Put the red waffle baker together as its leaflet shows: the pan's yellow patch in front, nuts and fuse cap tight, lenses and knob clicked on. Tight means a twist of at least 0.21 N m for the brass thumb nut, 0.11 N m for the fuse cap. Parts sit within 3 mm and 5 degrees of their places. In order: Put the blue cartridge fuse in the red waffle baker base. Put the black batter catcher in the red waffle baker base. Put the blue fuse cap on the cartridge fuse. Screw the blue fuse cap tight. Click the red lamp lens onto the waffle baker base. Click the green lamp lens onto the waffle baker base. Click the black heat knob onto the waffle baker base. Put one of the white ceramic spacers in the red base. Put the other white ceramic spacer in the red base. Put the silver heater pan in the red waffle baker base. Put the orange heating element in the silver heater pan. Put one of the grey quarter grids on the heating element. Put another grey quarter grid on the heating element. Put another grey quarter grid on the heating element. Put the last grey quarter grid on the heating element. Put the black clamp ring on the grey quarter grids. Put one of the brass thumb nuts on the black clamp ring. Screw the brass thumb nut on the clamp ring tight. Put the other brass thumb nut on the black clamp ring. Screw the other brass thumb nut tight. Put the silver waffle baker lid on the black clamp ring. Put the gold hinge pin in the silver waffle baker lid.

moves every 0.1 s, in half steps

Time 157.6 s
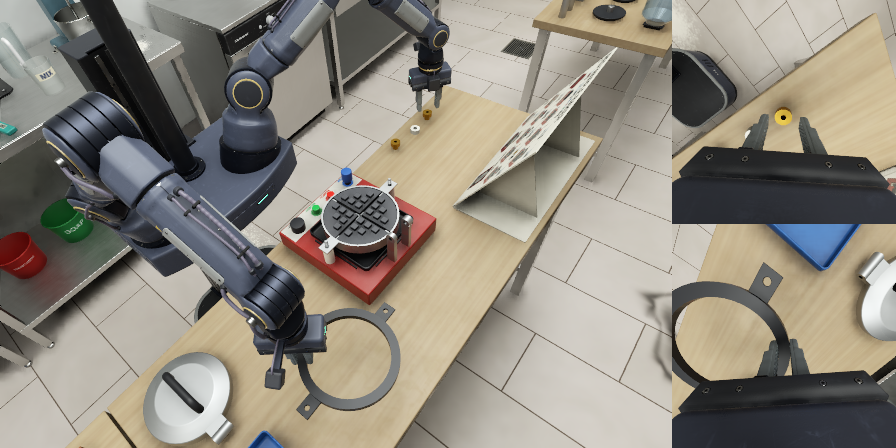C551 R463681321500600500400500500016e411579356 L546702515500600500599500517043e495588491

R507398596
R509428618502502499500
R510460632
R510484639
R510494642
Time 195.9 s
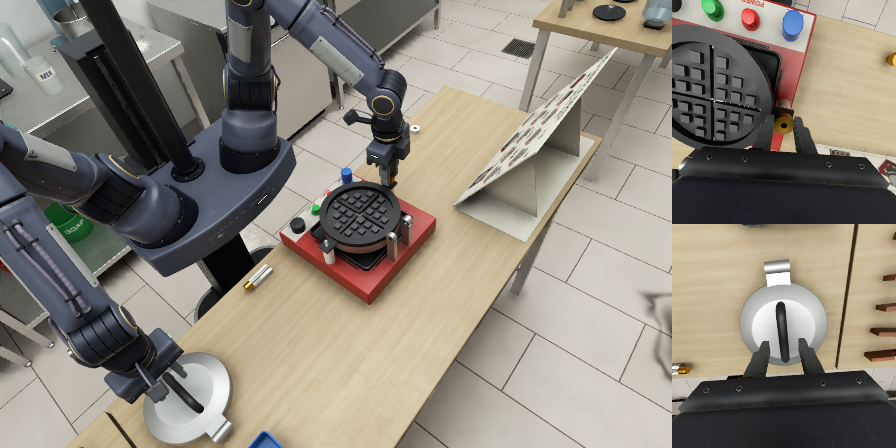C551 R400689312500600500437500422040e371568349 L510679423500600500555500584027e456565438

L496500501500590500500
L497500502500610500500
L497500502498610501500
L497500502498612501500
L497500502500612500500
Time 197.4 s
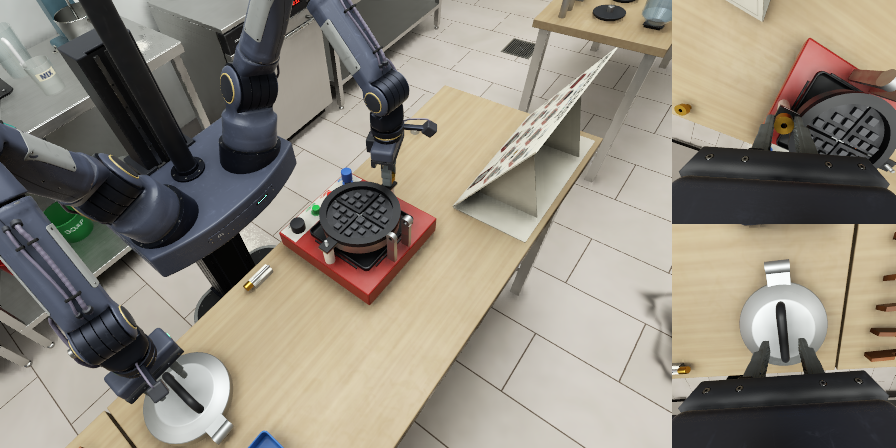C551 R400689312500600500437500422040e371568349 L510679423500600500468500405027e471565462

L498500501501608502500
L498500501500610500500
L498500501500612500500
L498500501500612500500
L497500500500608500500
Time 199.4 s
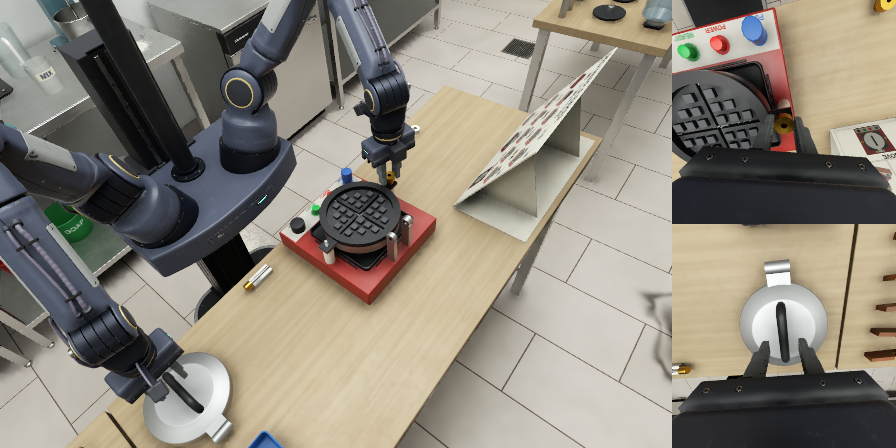C551 R400689312500600500437500422040e371568349 L510679423500600500586500551027e484574481

hold
hold
L498500501500498500510
L498500501500498500508
hold
hold
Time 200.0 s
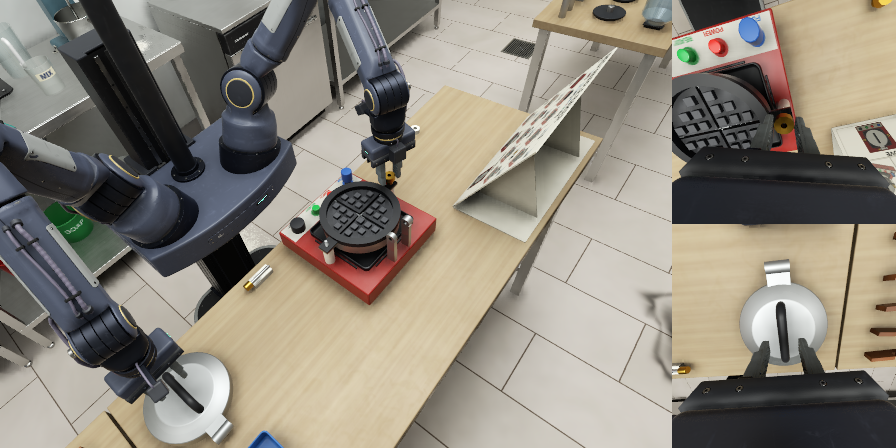C551 R400689312500600500437500422040e371568349 L510679423500600500586500550035e485575481

hold
hold
L497498502500490500500
L497498502500450500500
L498498501500410500500
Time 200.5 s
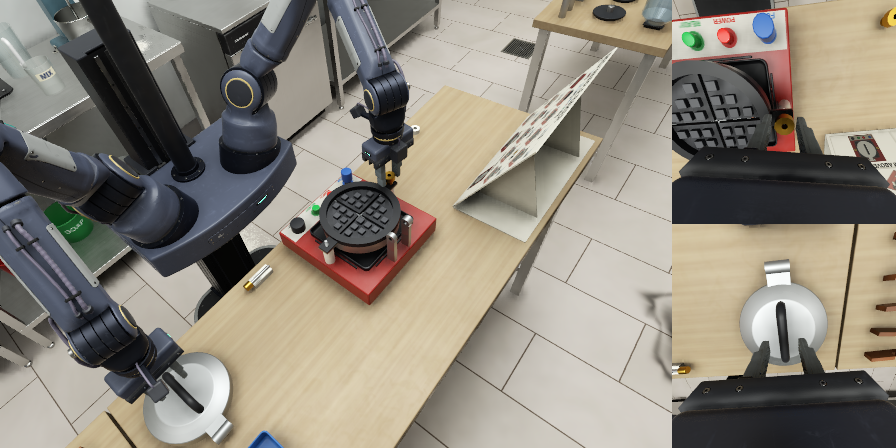C551 R400689312500600500437500422040e371568349 L510680423500600500578500563035e484574481

L500500500500392500500
L500498500500388500500
L498498501500388500500
L498498501500386500500
L497500502500386500500
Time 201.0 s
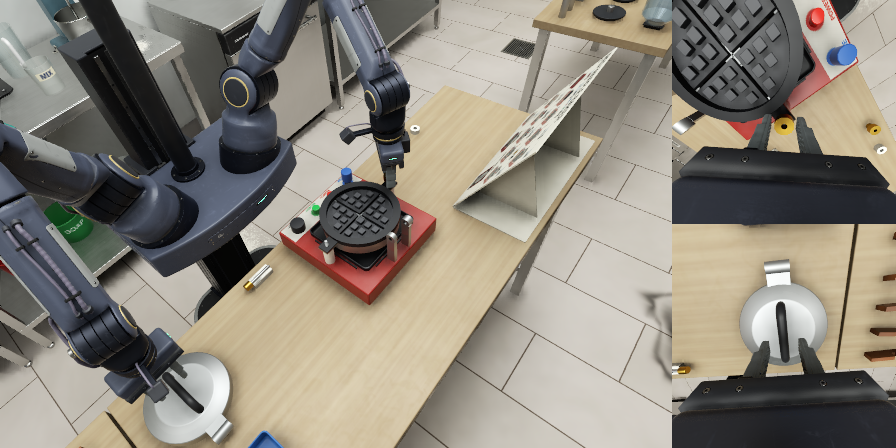C551 R400689312500600500437500422040e371568349 L510680423500600500479500598035e481571476

L498498501500386500500
L498498501500388500500
L498498501500386500500
L498500501500388500500
L498500501502386499500
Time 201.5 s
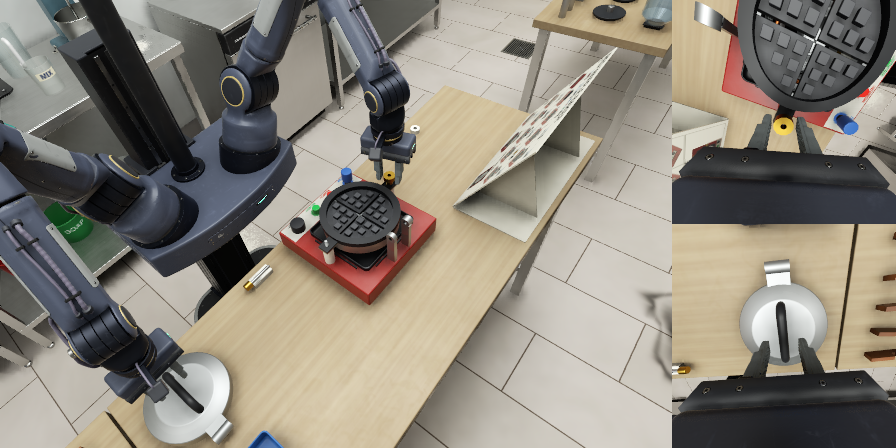C551 R400689312500600500437500422040e371568349 L510680423500600500406500533035e478569472

L498498501500388500500
L498498501500388500500
L500498503500386500500
L498500501500386500500
L498498501500388500500
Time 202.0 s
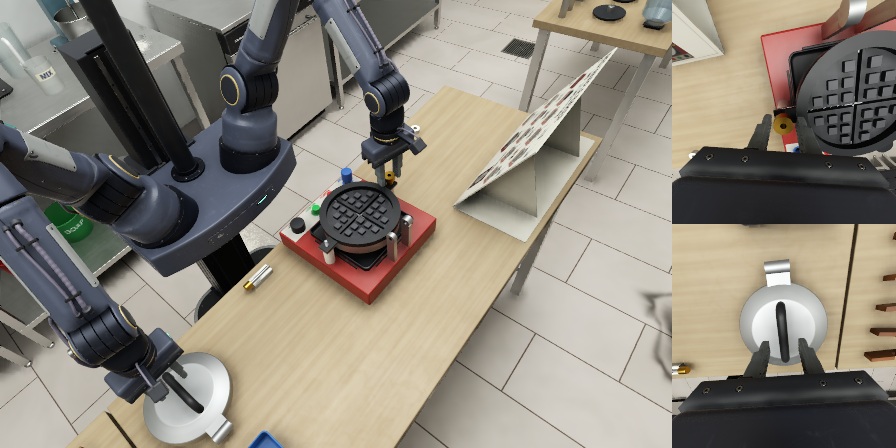C551 R400689312500600500437500422040e371568349 L510680423500600500423500437035e474567467

L498498501500388500500
L498498501500386500500
L498500501500388500500
L500500503500388500500
L498500501500386500500
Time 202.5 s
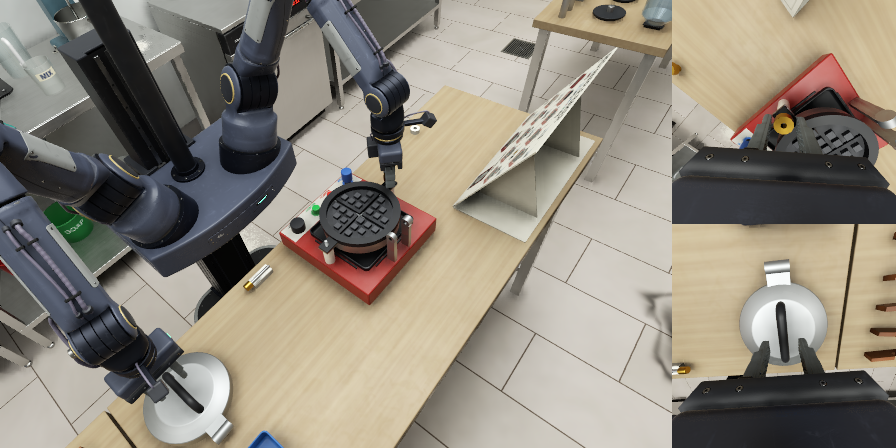C551 R400689312500600500437500422040e371568349 L510680423500600500515500401035e471565462

L498498501500390500500
L498498501500388500500
L500498503499388498500
L498500501499386498500
L498500501500388500500
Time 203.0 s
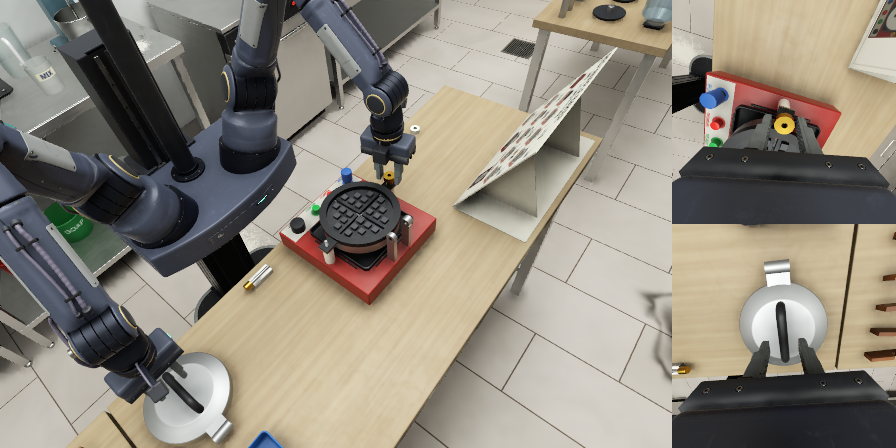C551 R400689312500600500437500422040e371568349 L510680423500600500592500460035e466564455

L498498501500386500500
L498498501500386500500
L498500501500390500500
L500500503500388500500e482504464
L500498503500398500500
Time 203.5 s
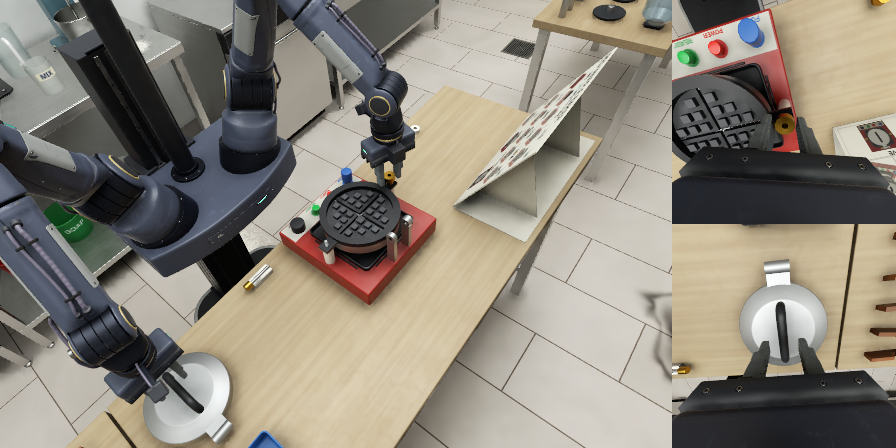C551 R400689312500600500437500422040e371568349 L510680423500600500587500549035e461564445

L500498503500436500500
L498500501500476500500
hold
L500498503500500500465
hold
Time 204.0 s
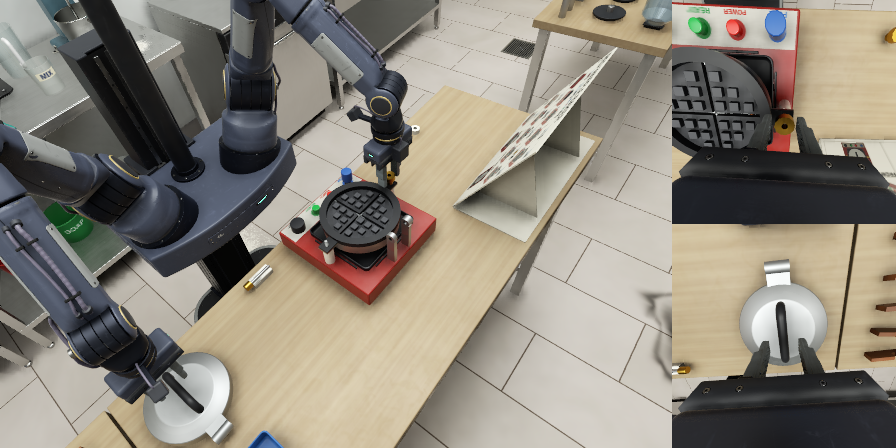C551 R400689312500600500437500422040e371568349 L510679423500600500569500572035e459565443

hold
L498500501
hold
hold
hold
hold
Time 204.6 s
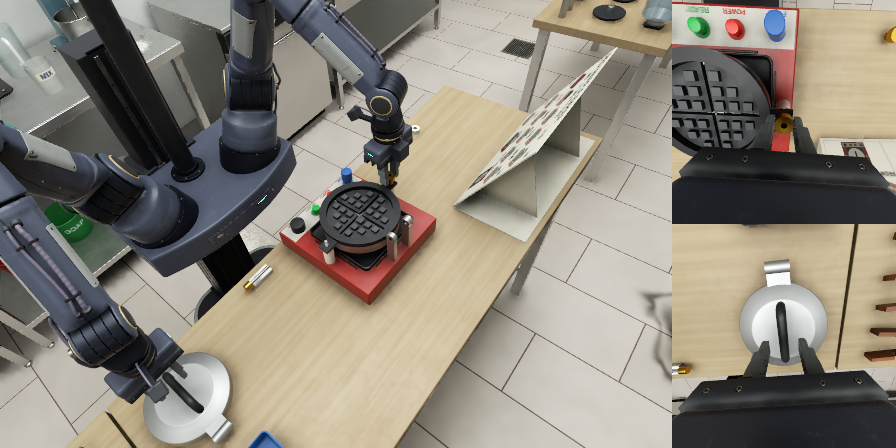C551 R400689312500600500437500422040e371568349 L510679423500600500570500572025e459565443

L497500500500546500500
L497500500500590500500
L498500501500610500500
L498500501500612500500
L498500501500612500500
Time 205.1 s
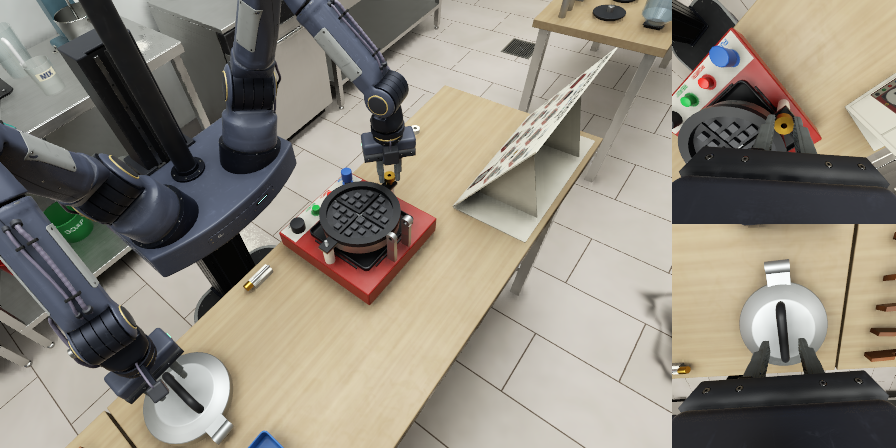C551 R400689312500600500437500422040e371568349 L510679423500600500600500499025e463564449

L498500501500610500500
L498500501498612501500
L498500501498612501500
L498500501500612500500
L498500501500612500500
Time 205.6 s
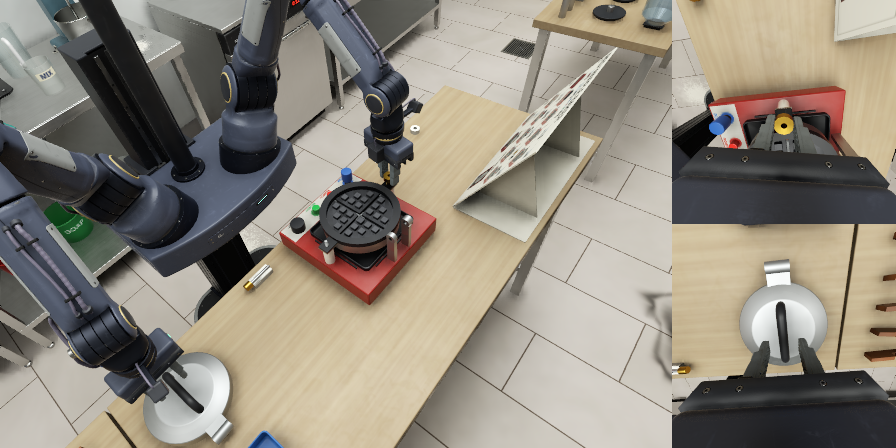C551 R400689312500600500437500422040e371568349 L510679423501600500552500415025e468564458

L498500501501610502500
L498500501501610502500
L498500501500610500500
L498500501500612500500
L498500501500614500500
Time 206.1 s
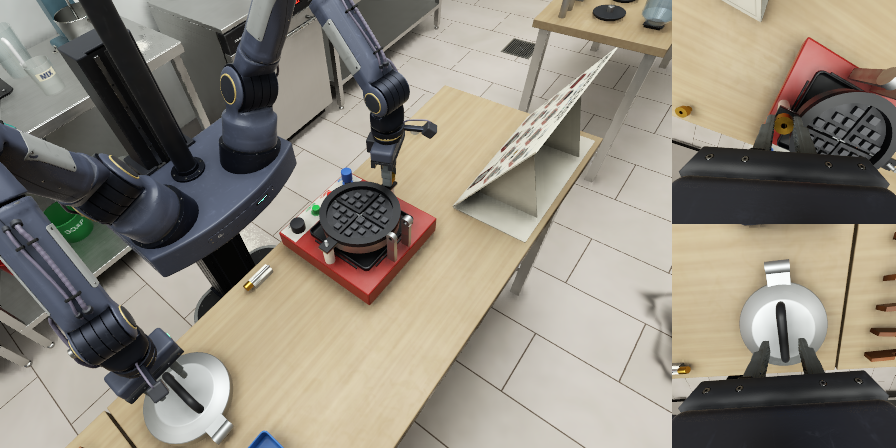C551 R400689312500600500437500422040e371568349 L510680423500600500457500410025e472566464

L498500501500612500500
L498500501500612500500
L498500501500612500500
L498500501500612500500
L498500501500610500500
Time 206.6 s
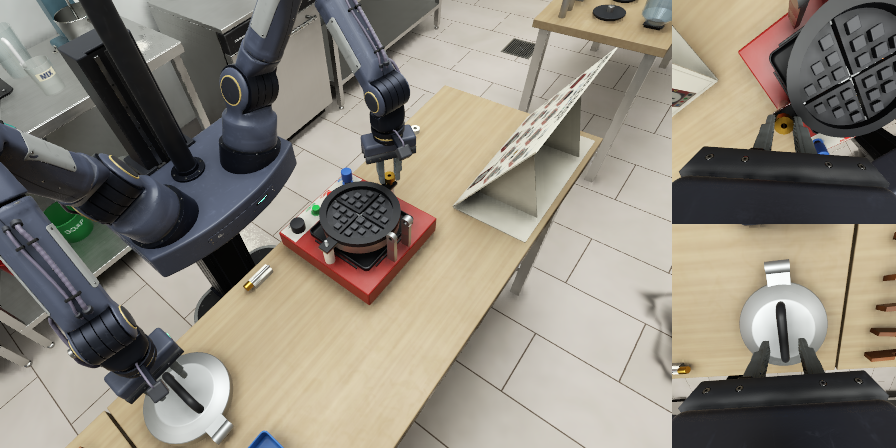C551 R400689312500600500437500422040e371568349 L510680423500600500401500489025e476568469

L498500501500608500500
L497500500500612500500
L497500500500610500500
L497500500500614500500
L497500500500610500500
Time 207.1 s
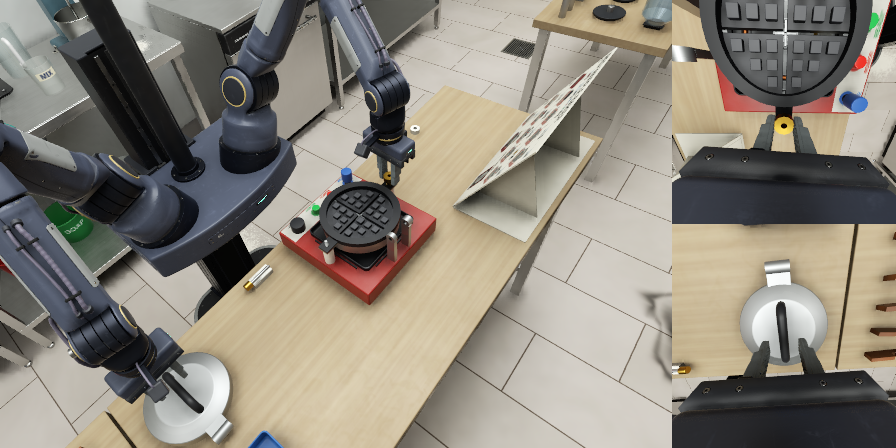C551 R400689312500600500437500422040e371568349 L510680423500600500437500578025e479570474

L497500500500612500500
L497500500500612500500
L497500500500608500500
L497500500500594500500
L497500500500576500500
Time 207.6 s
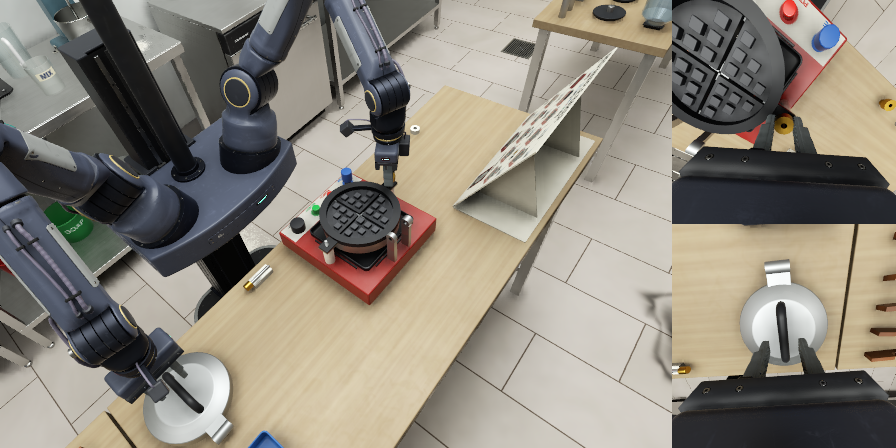C551 R400689312500600500437500422040e371568349 L510680423500600500524500597025e482572478

L497500500500556500500
L497500500500540500500
L497500500500524500500
hold
hold
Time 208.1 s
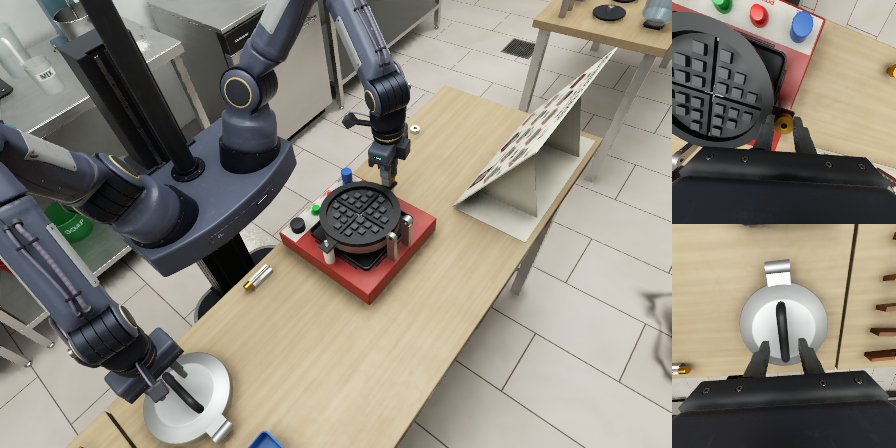C551 R400689312500600500437500422040e371568349 L510680423500600500547500588025e483573479

L497500500500502500511
hold
hold
hold
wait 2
L500496503
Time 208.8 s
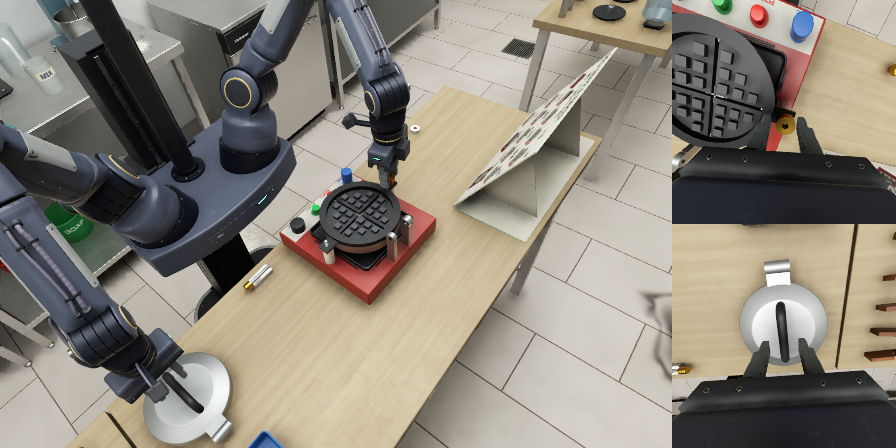C551 R400689312500600500437500422040e371568349 L510680422500600500548500588036e483573479

L500480503
L498464504499496498500
L500458516499482498500
L501466530500464500500
L506480546500442500500
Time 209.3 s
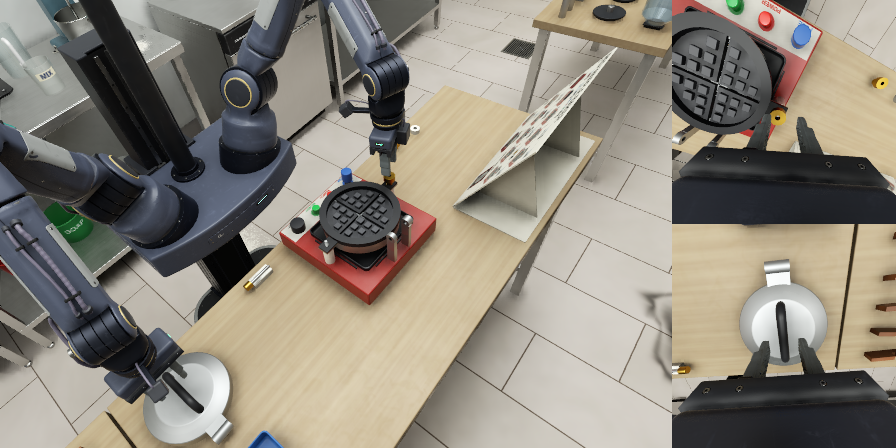C551 R400689312500600500437500422040e371568349 L510672426500600500531500595036e478570482

L508492562500422500508
L509498569500412500500
L508500572500410500500
L507498571500412500500
L509498569500414500500
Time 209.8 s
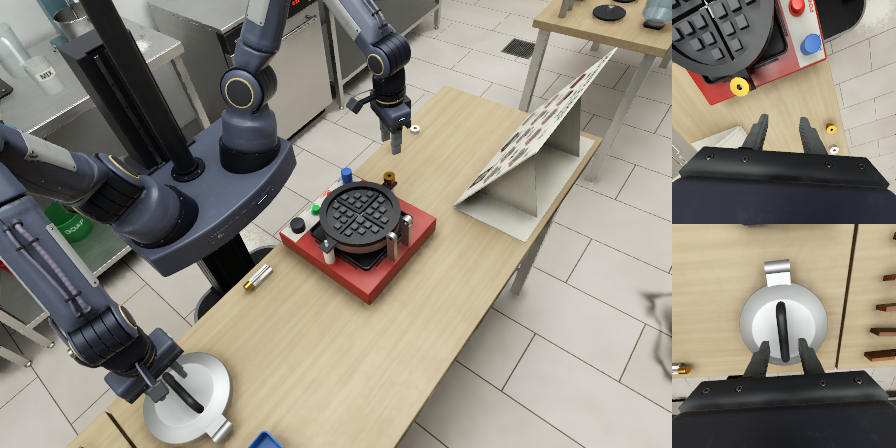C551 R400689312500600500437500422040e371568349 L513672444500600500455500589044e469565487

L509500569500414500500
L509502569500412500500
L507506571500412500500
L506516569500414500500
L507534571500412500500
